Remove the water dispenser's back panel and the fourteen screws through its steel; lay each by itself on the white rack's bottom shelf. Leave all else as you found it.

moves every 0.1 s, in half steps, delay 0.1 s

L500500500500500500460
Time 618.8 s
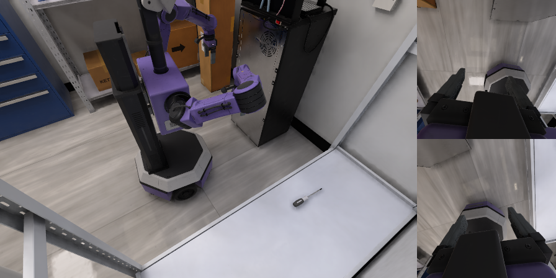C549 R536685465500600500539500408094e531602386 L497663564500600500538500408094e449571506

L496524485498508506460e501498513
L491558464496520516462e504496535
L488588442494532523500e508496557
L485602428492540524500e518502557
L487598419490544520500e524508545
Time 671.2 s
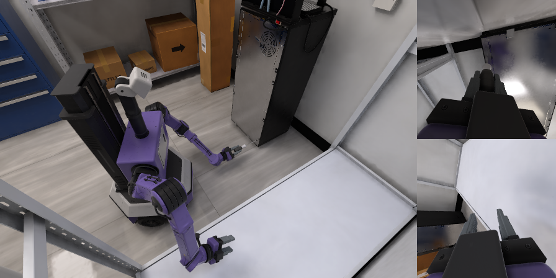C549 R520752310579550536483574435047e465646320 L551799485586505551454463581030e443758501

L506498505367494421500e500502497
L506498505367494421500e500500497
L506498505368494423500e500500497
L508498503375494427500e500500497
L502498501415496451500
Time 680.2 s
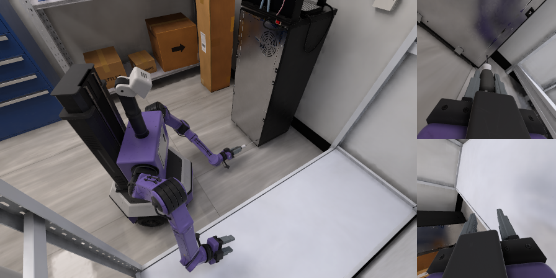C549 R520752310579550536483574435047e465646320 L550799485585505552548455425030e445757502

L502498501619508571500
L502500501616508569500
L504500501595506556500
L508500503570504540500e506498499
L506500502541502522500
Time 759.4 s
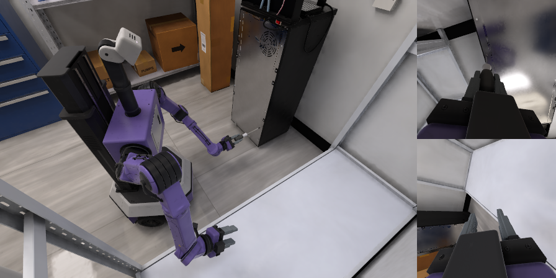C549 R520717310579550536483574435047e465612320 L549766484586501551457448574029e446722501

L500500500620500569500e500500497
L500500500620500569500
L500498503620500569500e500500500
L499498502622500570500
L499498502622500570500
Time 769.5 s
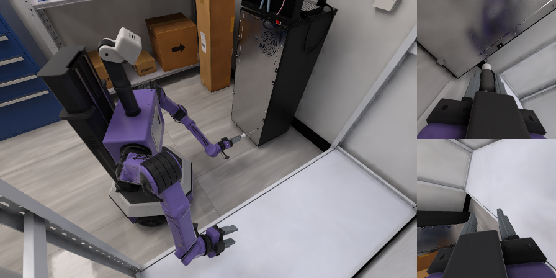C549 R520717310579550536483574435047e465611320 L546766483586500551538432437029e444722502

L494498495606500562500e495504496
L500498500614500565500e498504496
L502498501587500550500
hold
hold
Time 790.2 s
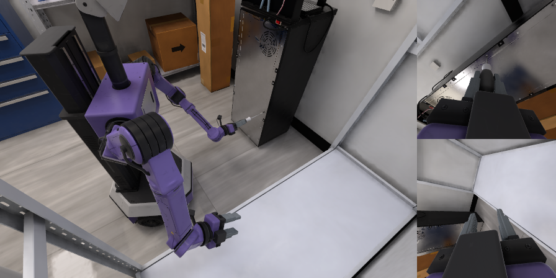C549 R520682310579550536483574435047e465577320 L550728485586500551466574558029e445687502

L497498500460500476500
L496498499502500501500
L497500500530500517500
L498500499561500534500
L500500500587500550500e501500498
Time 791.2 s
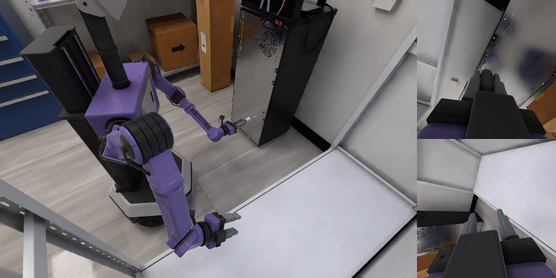C549 R520682310579550536483574435047e465577320 L550728485586500551450517585029e445687502

L500498500620500569500e502500501
L502498501622500570500
L500500500620500569500e500502500
L500500500620500569500
L500500500620500569500e500500500
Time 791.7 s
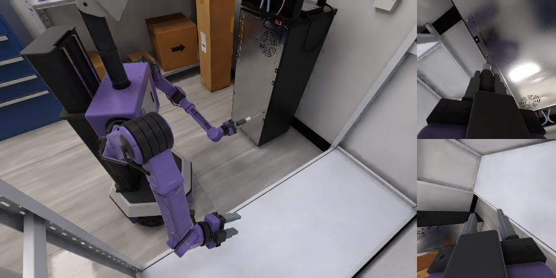C549 R520682310579550536483574435047e465577320 L550728485586500551464429561029e446687503

L500498500622500570500
L500498500622500570500
L500498500622500570500e502498501
L500500500620500569500
L500500500620500569500e498500499
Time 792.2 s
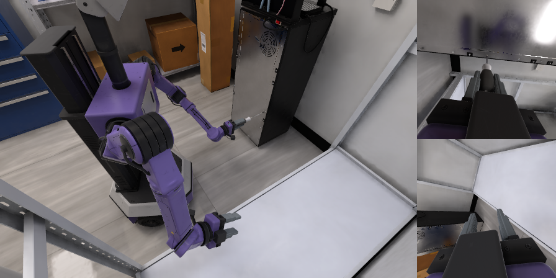C549 R520682310579550536483574435047e465577320 L550728485586500551509402485029e446686503

L500500500620500569500
L500498500622500570500
L500498500622500570500e502498501
L500498500621500572500
L500500500620500569500
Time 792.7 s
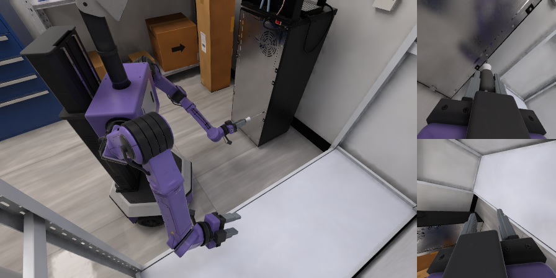C549 R520682310579550536483574435047e465577320 L550728485586500551546458422029e447686503

L500500500620500569500e503500500
L502500501617500567500
L503500502595500556500
L506498505570500540500
L505498504540500524500
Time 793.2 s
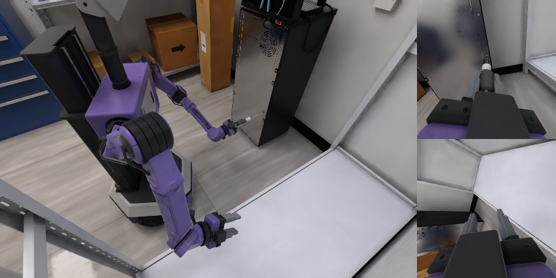C549 R520682310579550536483574435047e465577320 L550728485586500551546543422029e447685503

hold
hold
hold
hold
hold
L505500504460500476500e497504498
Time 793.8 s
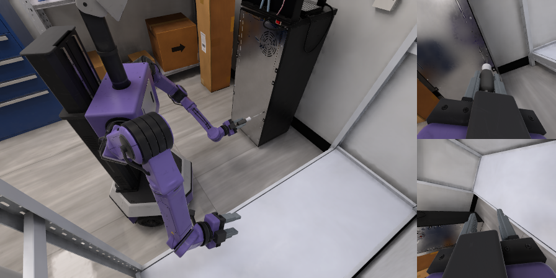C549 R520682310579550536483574435047e465577320 L550728485586500551542556429029e448685504

L506500505421500453500
L506500505389500435500e495504496
L506498505375500427500e497502498
L506498505370500424500e497502498
L506498505368500423500e497502498
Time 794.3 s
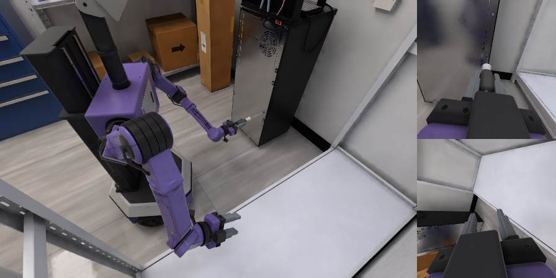C549 R520682310579550536483574435047e465577320 L550728485586500551551494414029e447686503

L506498505367500421500e498502499
L506498505367500421500e498500499
L506498505366500423500e498500499
L506498505367500421500e498500499
L506498505367500421500e498500499
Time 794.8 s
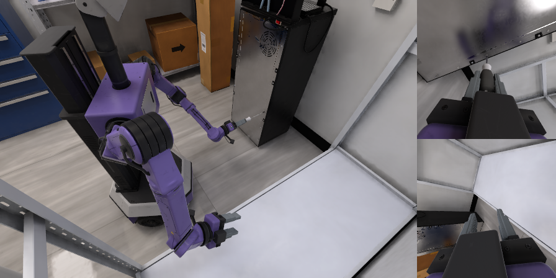C549 R520682310579550536483574435047e465577320 L550728485586500551524411460029e446686502

L506498505368500423500e498502499
L506498505368500423500e498500499
L506498505367500421500
L506498505367500421500
L505498506367500421500e500500500
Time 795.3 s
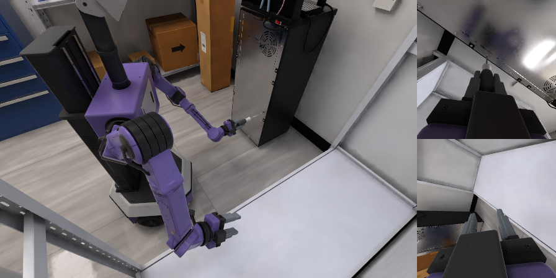C549 R520682310579550536483574435047e465577320 L550728485586500551473415545029e446687502

L505498506367500421500e497502500
L505498506368500423500e497504498
L506498505368500423500e500502497
L506498505367500424500e500500497
L506498505366500423500e501500498
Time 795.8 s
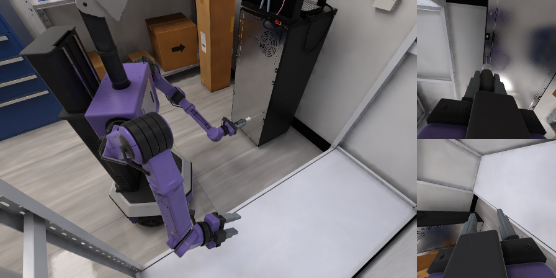C549 R520682310579550536483574435047e465577320 L550728485586500551449501586029e445687502

L506498505366500423500e501500498
L506498505367500421500e501502498
L505498504375500427500e501502498
L500498503415500451500
L497498500460500476500
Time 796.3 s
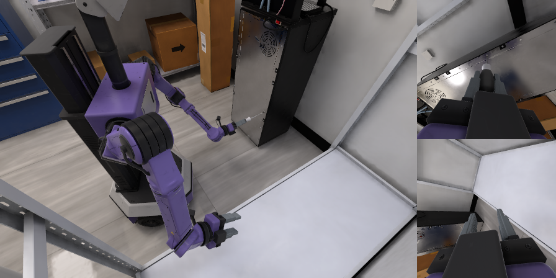C549 R520682310579550536483574435047e465577320 L550728485586500551473585546029e444688502

L497500500502500501500
L498500499528500515500
L498500499560500536500
L498500499587500550500e500500500
L500500500608500563500
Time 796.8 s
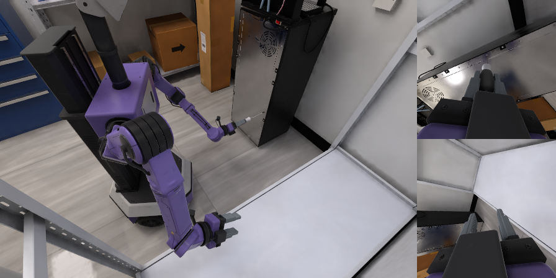C549 R520682310579550536483574435047e465577320 L550728485586500551468578554029e445687502

L500500500617500567500e498502499
L500500500620500569500
L500498503620500569500
L500498503619500571500e500498503
L502498501619500571500
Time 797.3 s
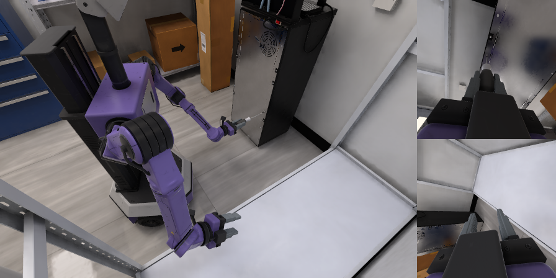C549 R520682310579550536483574435047e465577320 L550728485586500551449498586029e445687502

L502500501620500569500e500500497
L500500500620500569500
L498500499622500570500
L498500499622500570500e500500500
L500500500622500570500
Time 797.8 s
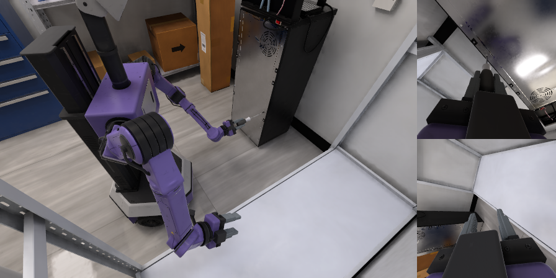C549 R520682310579550536483574435047e465577320 L550728485586500551472417548029e445687503

L502500501620500569500
L500498500620500569500e500500500
L500498500620500569500
L500498503622500570500
L500500500622500570500e503500500
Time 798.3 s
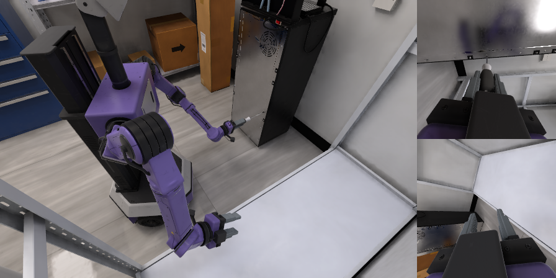C549 R520682310579550536483574435047e465577320 L550728485586500551518407469029e445687503

L500500500622500570500
L500500500620500569500
L500498500620500569500e501500498
L502498501620500569500
L500498500622500570500
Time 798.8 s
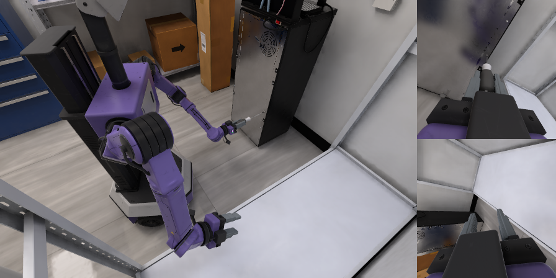C549 R520682310579550536483574435047e465577320 L550728485586500551549476417029e446686503

L502498501616500569500e503500500
L503498502595500556500
L506500505570500540500
L505500504541500522500
hold
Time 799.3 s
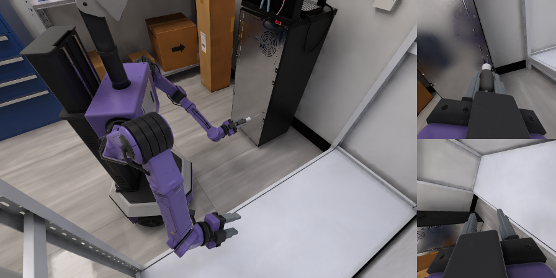C549 R520682310579550536483574435047e465577320 L550728485586500551544551426029e447686503

hold
hold
hold
L505498504460500476500
L506498505421500453500e500502497
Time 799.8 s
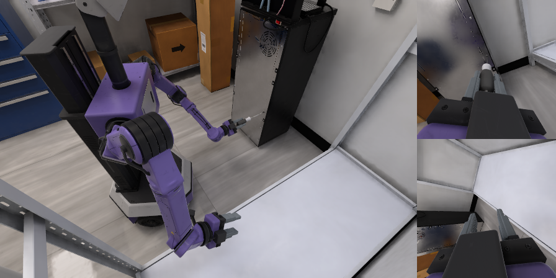C549 R520682310579550536483574435047e465577320 L550728485586500551542556428029e447686503

L506498505387500434500e498502496
L506498505375500427500e498504496
L506498505370500424500e498502499
L506498505368500423500e498502499
L506498505367500421500e500502497
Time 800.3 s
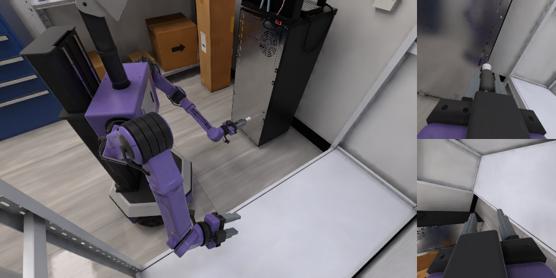C549 R520682310579550536483574435047e465577320 L550728485586500551549474417029e446686503

L506498505367500421500e500500497
L506498505367500421500e501500498
L506500505368500423500
L506498505368500423500e500500500
L505498506368500423500e498502499
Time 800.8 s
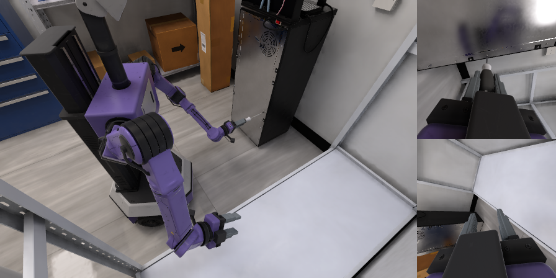C549 R520682310579550536483574435047e465577320 L550728485586500551514404477029e446687502

L505498506367500421500e498502499
L506498505367500421500e498502499
L506498505367500421500e501500498
L506498505367500421500e501500498
L506498505368500423500e501500498
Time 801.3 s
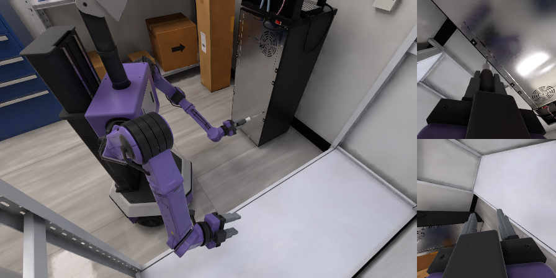C549 R520682310579550536483574435047e465577320 L550728485586500551465427559029e445687502

L506498505368500423500
L506498505368500423500e500500500
L505498506367500421500
L505498506367500421500e498500499
L506498505367500421500e498500499
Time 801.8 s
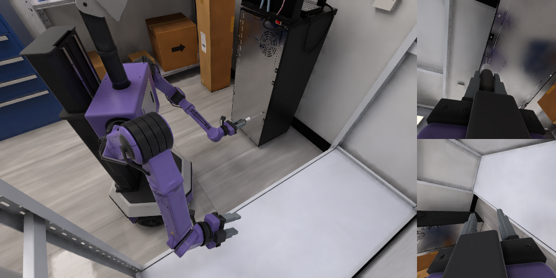C549 R520682310579550536483574435047e465577320 L550728485586500551449511586029e445687502

L506498505367500421500e500500497
L506498505375500427500e500500497
L500498503415500451500e497500500
L497498500462500478500
L497500500502500501500
